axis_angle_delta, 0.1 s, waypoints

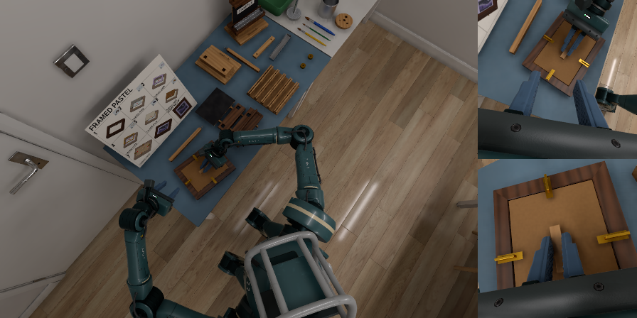R 507 -187 39, 20 64 -74, 96 -29 0, 13. L 523 -39 241, 7 -61 -79, -99 -10 -2, 44. Base. Camera 250 -77 1154, 13 -20 -97, -84 -55 0

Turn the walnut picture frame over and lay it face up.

right position: 0.0 0.0 1.5; rotation: -0.06 0.97 -0.23 0.1; gripper: 0.0
left position: 0.0 0.0 -0.1; rotation: -0.48 0.87 -0.14 0.3
base: 0.0 0.0 0.0
